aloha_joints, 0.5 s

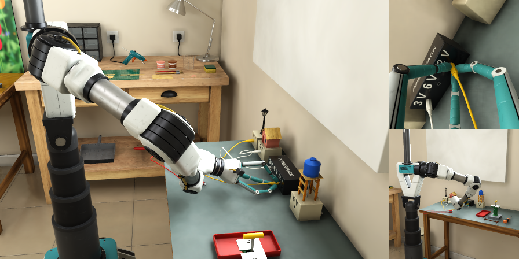R joints 67 50 -123 98 -26 -65 -48, 678 -280 26, 92 -15 -36, -35 6 -93, 5, tips 0 -11 196, 5 6 197, -4 5 198. Torso joints 386. Camera 107 -1204 703, 27 87 -41, 96 -29 1
[1.177, 0.871, -2.147, 1.708, -0.448, -1.141, -0.843, 0.03, 0.000, -0.011, 0.196, 0.005, 0.006, 0.197, -0.004, 0.005, 0.198, 0.386]

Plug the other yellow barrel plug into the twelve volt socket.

[1.178, 0.857, -2.140, 1.665, -0.442, -1.113, -0.833, 0.16, 0.000, 0.009, 0.189, -0.022, -0.012, 0.181, 0.023, -0.014, 0.182, 0.386]
